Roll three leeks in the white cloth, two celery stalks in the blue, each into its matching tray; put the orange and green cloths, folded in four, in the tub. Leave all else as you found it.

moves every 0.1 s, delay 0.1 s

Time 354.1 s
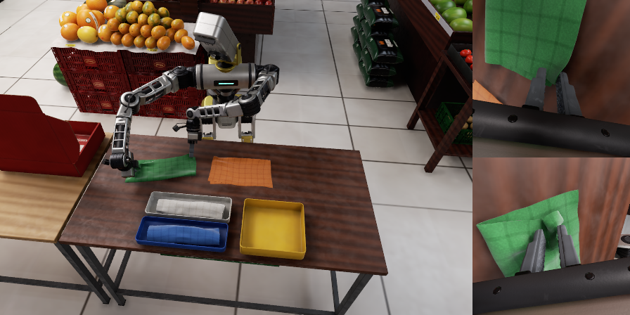C546 R382784508499583556487444582018e383717546 L447785529489589456486542589016e518711535

hold
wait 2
R498500504497500499506 L500498502503500500503
R497500509493500499517 L501496505506500500508
R496499514490500499500 L502494506508500501500
R497499517488500498500 L502492505509500501500
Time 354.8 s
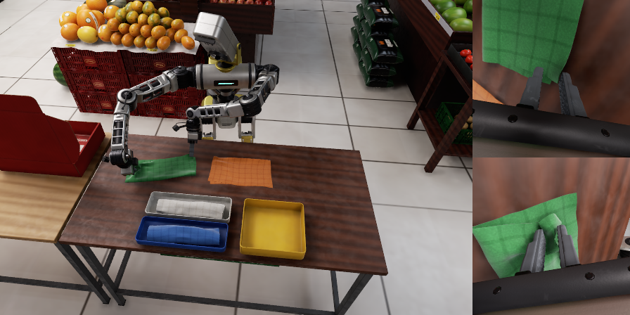C546 R381784511499586550487450586018e379715550 L448784531489592461486537592024e519711534

R497499518489500498500 L503491503508500501500
R496499518490500498500 L503491502507500501505
R496499518491500498500 L504490501507500501500
R496499518491500498500 L505488501507500501504
R498497514489500498500 L506485500507500501500
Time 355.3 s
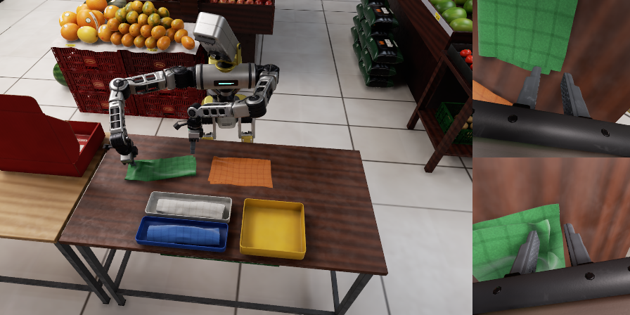C546 R378783521503595530485470594035e365714574 L450778532486596477485521597033e527710532

R500494509487501498506 L507483498507500501503
R501488505488501498500 L506484496506500501500
R502482503490500498500 L505486495504500501500
R503479502492500499500 L504488495503500500500
R503480501493500499503 L503490495503500500503
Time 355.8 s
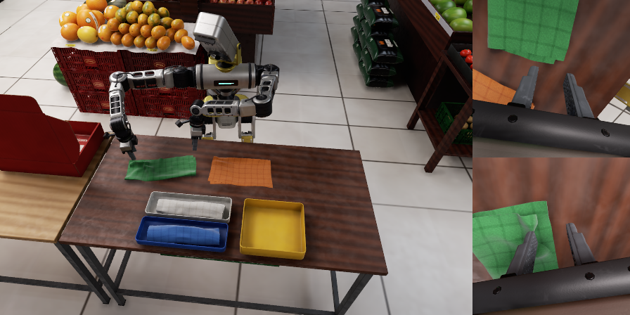C546 R379777524506599511485490598041e362716588 L453770530485598486485512598036e532709531

R503482500494500499500 L502492495
R503485500496500499500 L502493496501500500500
R503488500497500499500 L502495497501500500500
R502491500 L501497497501500500500
R501495500499500500500
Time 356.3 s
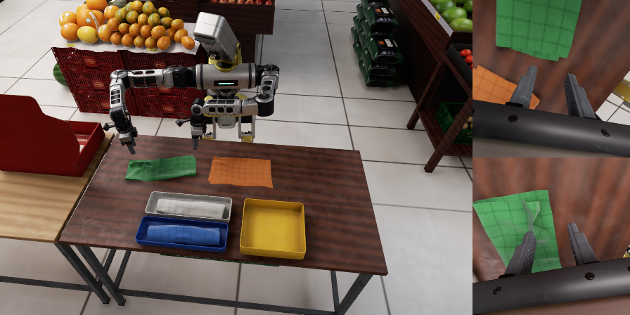C546 R381768525507600502485499599044e361717594 L454766528485598489485509598039e534708531

L500499499
hold
hold
R504498499500496500500 L504498494501496500503
R509496499499491501500 L508495488501491501500
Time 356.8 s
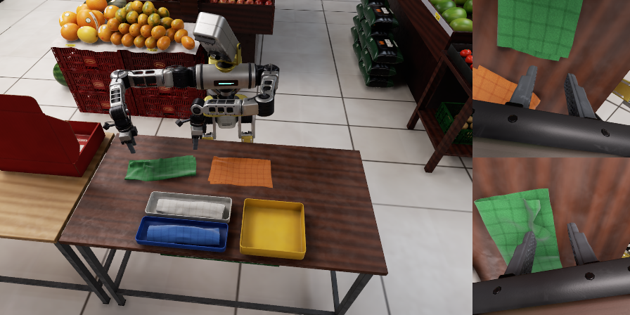C546 R381767524507600501483500598044e361717594 L454766527485598489483508598039e535707531

R514494498498487502500 L512493483502488501500
R517493498497484502503 L513492480502486501500
R518493497498483502500 L514492478502484501500
R519493497498484502500 L515492479503484500500
R520494496498484502500 L515493479503485500500
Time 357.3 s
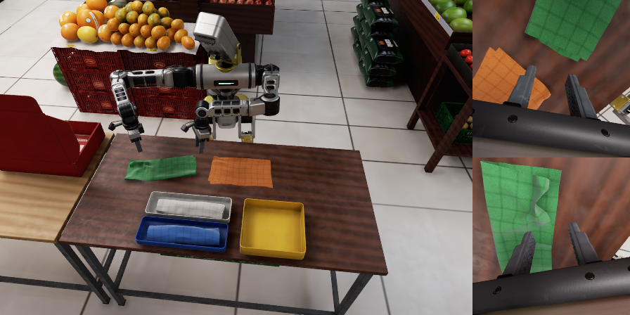C546 R390764523503600498455503589047e361715591 L462762516486599489457504590042e541706530

R520494496497483502500 L514494480502484501503
R521495496497483502500 L514494480502484501500
R522495495498484502500 L514494481502485500500
R522496495498484502500 L514495482502485500500
R522496495498484502500e504492487 L513496483502484501503
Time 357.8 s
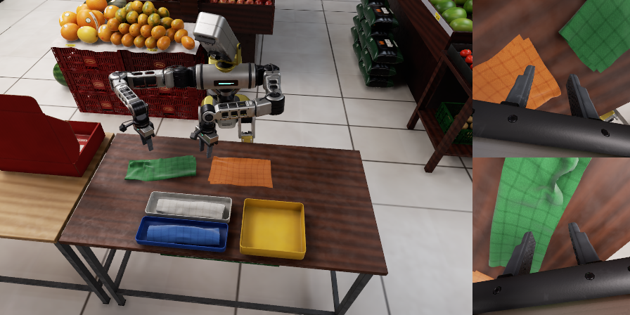C546 R402761521500600494429504571047e363713584 L470758505488599490432499573045e546705530

R523496495497483502500e504491486 L514496483502484501500
R524496494497483502503e505491484 L514497483503484501500
R524498494498484502500 L513498484503484500500
R524498493498484501500 L513498485502485500500
R525499494498484501500 L514498486502485501500
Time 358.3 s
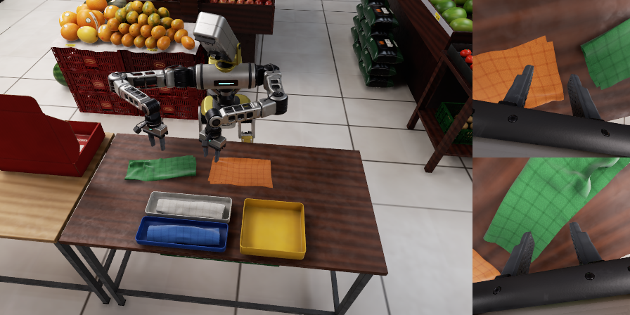C546 R414759518499599490412504548050e365709577 L476757497490599492415496552048e548705530

R526499494497483502500 L514499487502484501503
R526500493497483501500 L513500488501484500500
R526501493498484500500 L513501489500484499500
R527500493498485500500 L513501488499483499500
R528500492497485500500e512492481 L513501488499483499500
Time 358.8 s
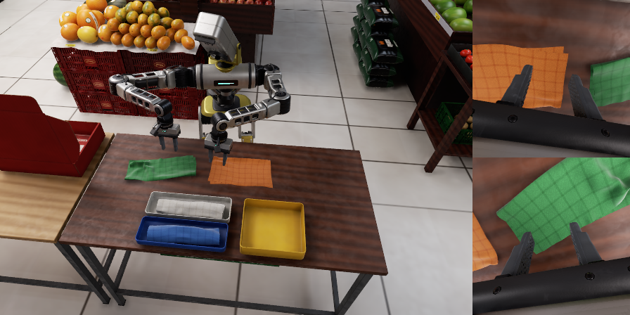C546 R430759514501599485401503515050e371705564 L485757490492599490402495520051e552704530

R529501491498484499500e514491480 L512502489499484499500
R530502490498484499503 L512503490499484498500
R530503490497484500500 L513503490499483498500
R531503489497485500500 L513504490499483499503
R532502489498485499500 L512504490499483499500
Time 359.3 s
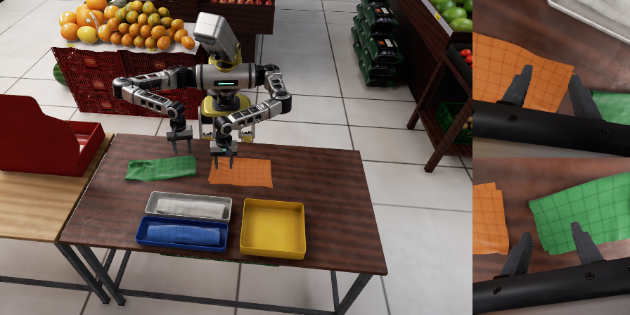C546 R445760509506598481401503487053e377702555 L491758485498599487400497491051e552704530

R532503488498484499500 L512505490500483499500
R533504488498484500500 L512505491499484499500
R534504487497484500500 L512506492499484499500
R534504487497484499500 L512507492499483499500
R535505486498485499500e526500481 L512507493499483499500
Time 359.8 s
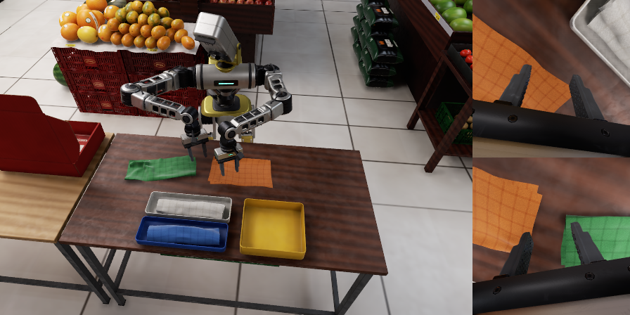C546 R463762502512597480409503458053e389702542 L498761479504599486408498460054e553705530

R536506486498485500500e529499481 L512507493499484498500
R536506486497484500500 L512508493499484499500
R532506487497486499500 L509508495500485499500
R528505489498488499503 L509507496500487499500
R522504491499490500500 L507505498499490499500
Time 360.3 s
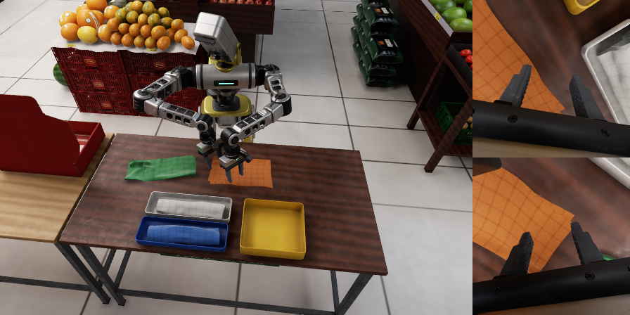C546 R483765494519596481426501433056e406704531 L504765476511599488426500433054e552707530

R517503494499493500500 L505504498499493499500
R509501497 L502502499500496500500
R502500499
hold
hold
B500500497
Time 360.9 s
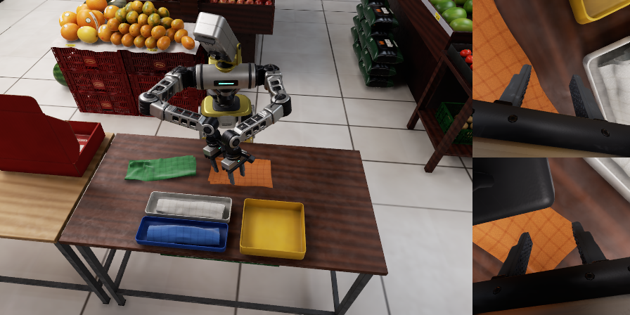C546 R488766493520596481430500428056e410705530 L505766475512599488431500428054e552707530

B500500489
B500500477
R499500500 L499500500 B500500464
B500500453
R499500500 L499500500 B500500443
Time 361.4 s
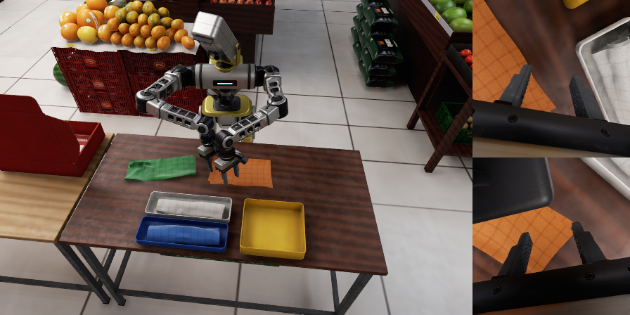C546 R477766493518596480425500434056e402705539 L494766475511599487425500434054e543707524

L499500500 B500500436
R499500500 B500500430
B500500426
B500500425
L499500501 B500500425
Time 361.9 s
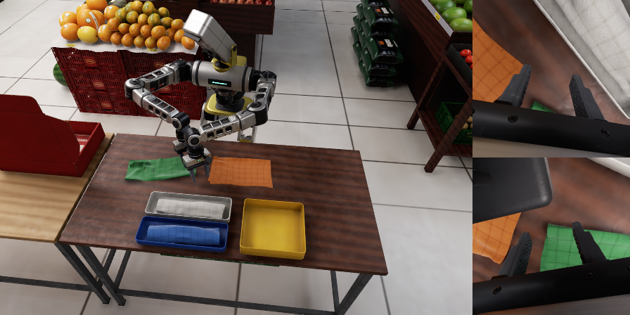C546 R450766500513596476411500454056e388705559 L461767478508599485412500453054e523707515

B500500427
L500500500 B500500432
B500500439
B500500447
B500500457
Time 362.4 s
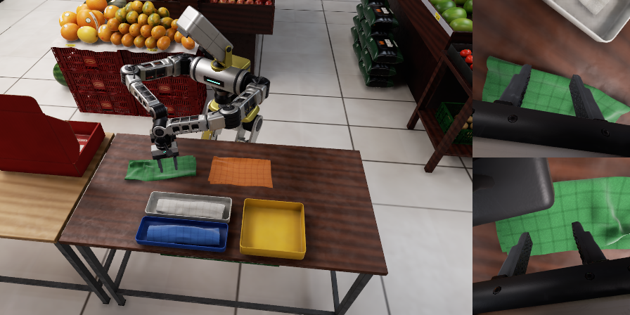C546 R421766515506596473402500479056e377705588 L426767491504599483402500478054e495707510

R501500500 L501500499 B500500468
B500500480
R501500499
L501500500
hold
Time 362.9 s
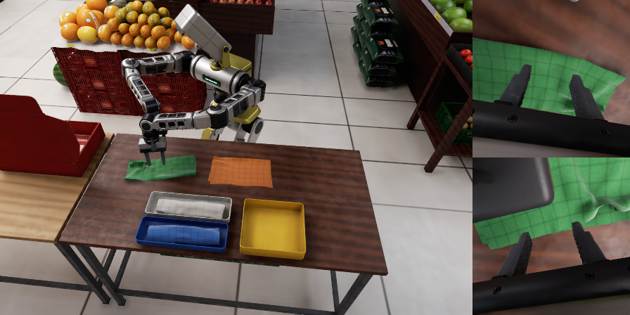C546 R411766522503596473401500489056e375705600 L413767498502599483401500489054e485707510

hold
R500500500
hold
hold
R500506500500500500497 L500506500
R501513500 L501513500
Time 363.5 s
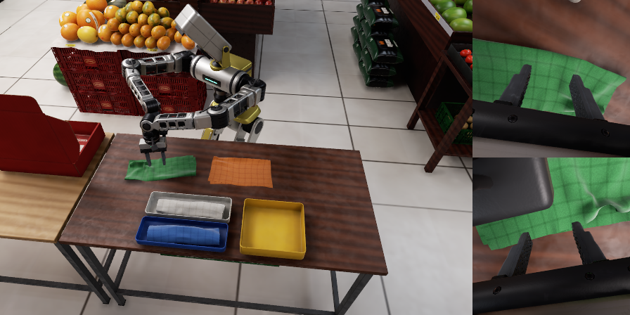C546 R411766522503596473401500489054e375705600 L414767498501599483401500489054e485707510

R501520499 L501520500
R501524499501500500500 L501523499500501500497
R501525499 L501525500
R502524499 L501524499
R502522500500501500497 L501522500
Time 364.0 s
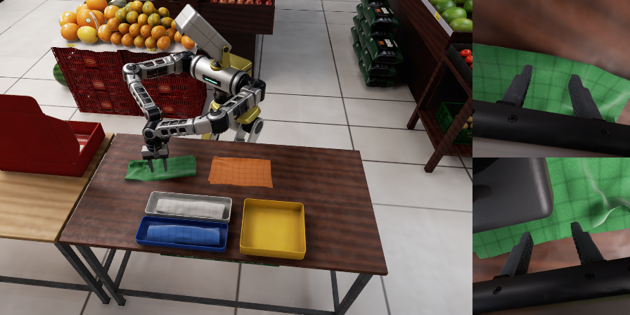C546 R412778522503596474401500489053e376711598 L414779498502599483401500490051e485713509

R501519500 L501519500
R501515499 L501515500
R500511499 L500511500
R500506500 L500506500
hold
